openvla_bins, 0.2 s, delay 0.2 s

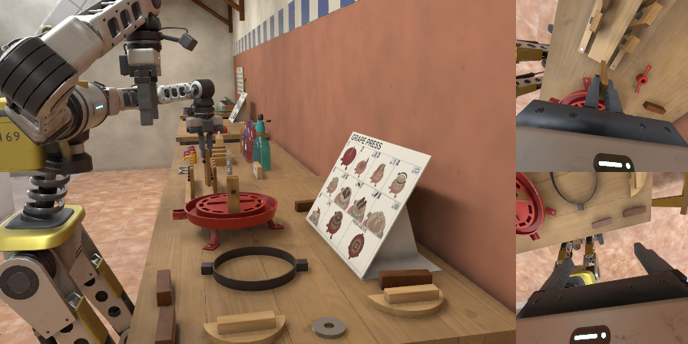R -206 -107 842, 3 98 22, 14 21 -97, 110. L -169 -60 1448, 3 98 22, 92 -12 38, 11. Base. Camera 445, -3 -98 -22

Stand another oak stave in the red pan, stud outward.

128 128 128 128 128 128 255 166 126 107 127 74 116 0 128 128 128
